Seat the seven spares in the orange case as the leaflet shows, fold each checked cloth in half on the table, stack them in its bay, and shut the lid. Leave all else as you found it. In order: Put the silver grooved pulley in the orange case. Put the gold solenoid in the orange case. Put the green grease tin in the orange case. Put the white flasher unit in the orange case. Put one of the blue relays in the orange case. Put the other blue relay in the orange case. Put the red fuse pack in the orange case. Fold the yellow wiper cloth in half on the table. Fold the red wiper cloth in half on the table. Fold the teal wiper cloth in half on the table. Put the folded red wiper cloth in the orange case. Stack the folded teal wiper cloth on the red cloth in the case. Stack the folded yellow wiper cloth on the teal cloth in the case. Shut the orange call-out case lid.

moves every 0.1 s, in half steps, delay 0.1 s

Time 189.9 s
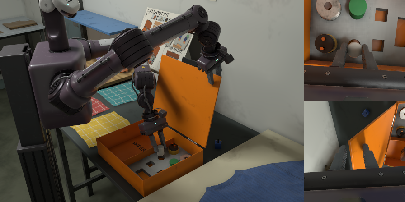C527 R552631548517592534425534444032e481572475 L497704539524591468420500440029e471616632

L500510500
hold
hold
L498498501
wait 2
L498500501
L498502501498500501500
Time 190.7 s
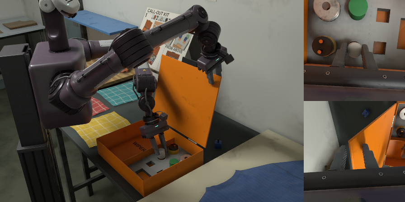C527 R552631548517592534425534444032e481572475 L498706538525591468420500440029e472618631

L498504501
L498506501
L498508501
L496508501
L496508501
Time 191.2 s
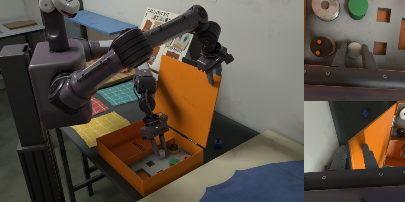C527 R552631548517592534425534444032e481572475 L498707538524591467420499440029e472619631

L498508501
L499506503
L499506503
hold
hold
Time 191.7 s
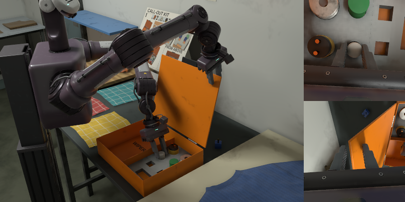C527 R552631548517592534425534444032e481572475 L498710538524591467420500440029e472620631

hold
L498498501500500500506
hold
hold
hold
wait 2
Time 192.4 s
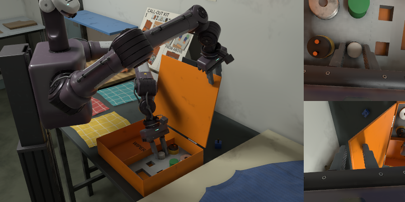C527 R552631548517592534425534444032e481572475 L498710538524591467420499440035e472621631

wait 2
L497488503
L494476506
L491466511e496478512
L487460519e494472521
L482456534e486468534
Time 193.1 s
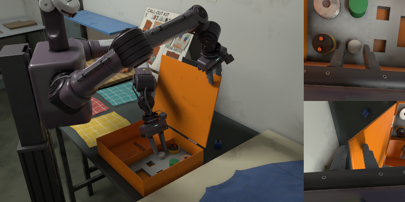C527 R552631548517592534425534444032e481571475 L497704540524591467420500440035e471618632

L472458549502502499500e478474547
L467460566504504501500e466474562
Re500498506 L462464576503504503503e457474567
L460470583503504503500e448472572
L460474587505506503505e442480572
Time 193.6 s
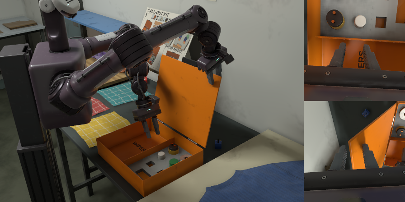C527 R552631548517593534425534444032e481571476 L489694556523592468418500442035e464610646

L458478590506508504500e432484573
L460480589506508504500
L462486587503508503500
L463488586503508501503
L463492584503508501500
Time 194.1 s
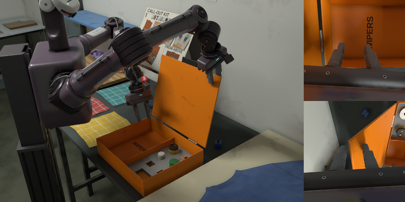C527 R552631548517593534425534444032e481571475 L479689580518594470415500448043e444606667

L463496584503510501500
L462498582503510501500
L466498581501508502503
L477500575500508500500
R496498499 L491506566500506500500
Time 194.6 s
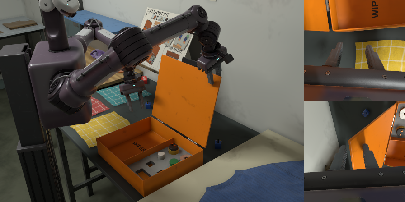C527 R552631548517593534425534443032e481571476 L470688603515594470410500455046e415609679

R489496493 L510512554497502499500
R480494484 L527516542492500496500
R467492471502500499500 L541520535492498494500
R458490463 L546522529492496496503
R453490461502500499500 L549522520492496496500
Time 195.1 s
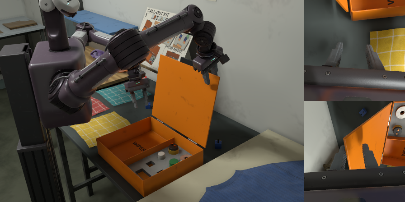C527 R547630545517592535425535444032e479571470 L477692617517592464410500456046e403613681

R453494461501500497500 L549522509492496494500e530494496
R453498461501500497500 L551520496494494496500e548492492
R451500461 L553516482499494498500
R454500463502500499500 L553518470499494498500
R454502465 L552518461499492498500
